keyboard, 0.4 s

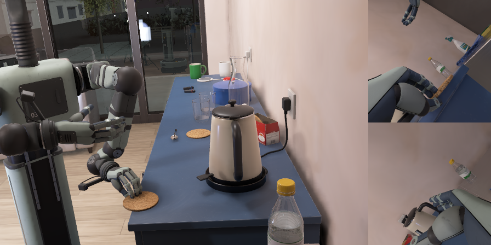R -201 240 818, 58 -15 80, 81 24 -54, 81, tips 13 -10 103, 18 89 104, 3 90 105, -11 90 102. L -191 524 937, 52 64 -57, -43 77 47, 9, tips 13 -29 104, 17 -49 105, 3 -52 105, -11 -49 103. Camera 1390, -3 32 95, 100 8 0

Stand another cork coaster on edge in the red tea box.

L> d18 r42 w16 i1 e1 j2 x9 index 0 1 -1 middle 0 1 -1
